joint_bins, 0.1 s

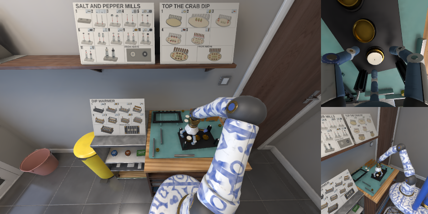R joints 34 37 30 112 -31 38 -119, 488 -77 51, 2 -2 -100, -71 70 -3, 79, tips 0 -48 146, 41 23 147, -41 23 146. Torso joints 582. Base. Camera 25 150 756, 76 -1 -65, -2 -100 0

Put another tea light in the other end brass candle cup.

128 127 129 128 129 129 128 143 128 128 128 128 128 128 128 128 128 128 128 128 128
